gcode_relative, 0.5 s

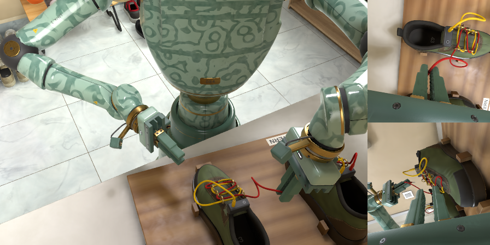R 468 -99 136, 76 65 -9, -10 -3 -99, 14. L 622 98 225, 11 -26 -96, -98 -19 -6, 6. Base. Camera 1000 -104 862, -66 2 -75, 3 100 1

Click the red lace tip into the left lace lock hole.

T2 G91 G1 X-12.0 Y-47.5 Z-10.4 A-21.0 B-0.6 C-5.5 S0.0
